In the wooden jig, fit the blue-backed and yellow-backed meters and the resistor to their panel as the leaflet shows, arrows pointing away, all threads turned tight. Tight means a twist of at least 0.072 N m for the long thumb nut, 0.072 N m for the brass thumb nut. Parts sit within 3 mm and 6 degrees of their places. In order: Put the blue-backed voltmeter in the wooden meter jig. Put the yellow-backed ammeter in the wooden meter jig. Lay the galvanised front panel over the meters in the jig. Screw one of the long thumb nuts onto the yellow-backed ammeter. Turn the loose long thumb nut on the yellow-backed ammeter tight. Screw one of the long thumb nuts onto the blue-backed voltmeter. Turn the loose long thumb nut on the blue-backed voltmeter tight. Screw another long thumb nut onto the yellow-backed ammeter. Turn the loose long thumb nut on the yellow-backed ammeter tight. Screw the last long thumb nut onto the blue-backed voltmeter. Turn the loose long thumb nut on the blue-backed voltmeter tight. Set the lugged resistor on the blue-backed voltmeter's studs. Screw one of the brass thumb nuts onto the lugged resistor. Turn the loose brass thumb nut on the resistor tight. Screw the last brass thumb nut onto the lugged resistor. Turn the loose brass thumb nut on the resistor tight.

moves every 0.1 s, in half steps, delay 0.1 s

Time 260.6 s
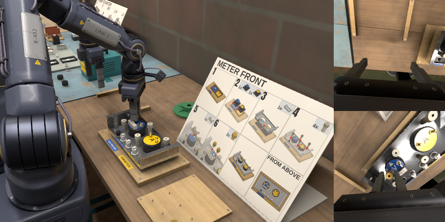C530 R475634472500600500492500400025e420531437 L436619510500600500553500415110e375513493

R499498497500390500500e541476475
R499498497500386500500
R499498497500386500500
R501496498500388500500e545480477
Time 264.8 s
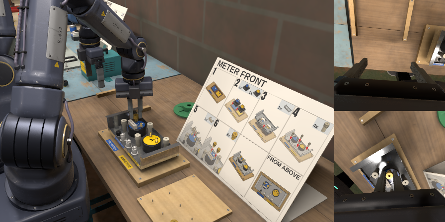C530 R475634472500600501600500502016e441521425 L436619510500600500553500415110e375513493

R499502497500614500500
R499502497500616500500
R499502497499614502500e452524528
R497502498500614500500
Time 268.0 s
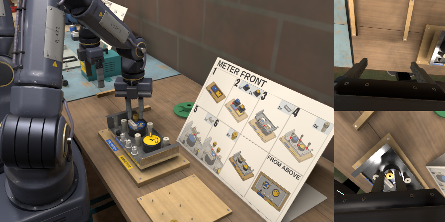C530 R474634472500600500600500506025e438522427 L436619510500600500553500415110e375513493

R499498497500388500500
R499500497500388500500
R501498498502386501500e542498481
R499498497502390501500
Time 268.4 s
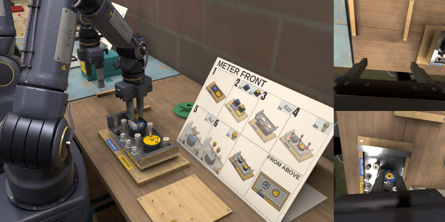C530 R475634472500600500565500576025e448521422 L436619510500600500553500415110e375513493

R499498497500388500500
R499498497501388498500
R498498499501386498500
R498500499500390500500e536504486
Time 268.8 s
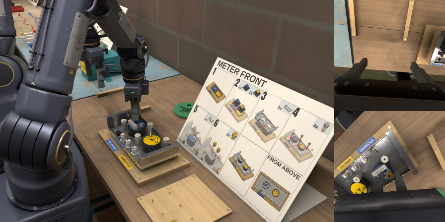C530 R475634472500600500490500600025e457520418 L436619510500600500553500415110e375513493

R499500497500390500500
R499498497500388500500
R499498497500396500475
R500498500500430500500
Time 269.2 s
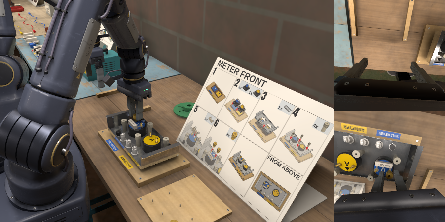C530 R475634472500600500423500563025e465522415 L436619510500600500553500415110e375513493

R498500499500466500500
R498500499500490500500
R499500497
hold
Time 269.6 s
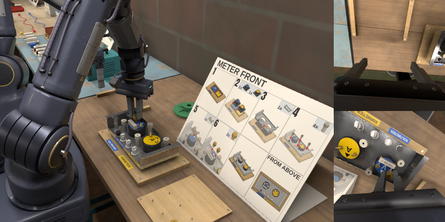C530 R475634472500600500409500543017e468523413 L436619510500600500553500415110e375513493

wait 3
R499500497502546501500e480494508
R499500497502592501500
R499500497500614500500
R499500497500616500500
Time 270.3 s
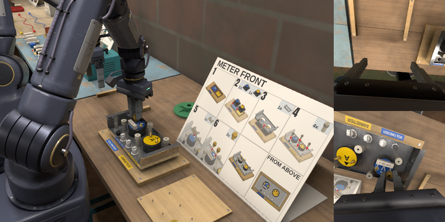C530 R475634472500600501426499568016e465522415 L436619510500600500553500415110e375513493

R498502496500616500500e455496520
R497502498500618500500
R497502498500614500500
R498502499500616500500
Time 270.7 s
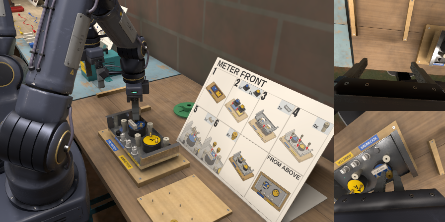C530 R475634472500600501500499600016e456520418 L436619510500600500553500415110e375513493

R498502499499616502500e454502524
R498502499500616500500
R498502499500616500500
R498502499500614500500
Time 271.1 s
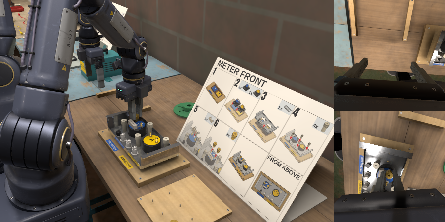C530 R475634472500600501574500568016e447521422 L436619510500600500553500415110e375513493

R498502499500614500500e450510526
R498502499500616500500
R498502499500614500500
R498502499500616500500e452520528
